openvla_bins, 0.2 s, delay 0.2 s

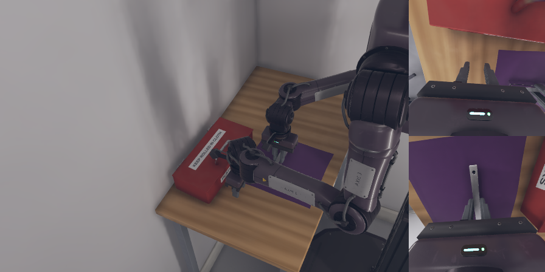R 258 75 1394, 11 68 73, -86 -30 41, 14. L 112 173 1310, 2 64 77, 50 -67 55, 34. Base. Camera 1130, -11 -68 -73

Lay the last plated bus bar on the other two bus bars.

128 128 128 128 128 128 65 128 128 128 128 128 128 79 128 128 128
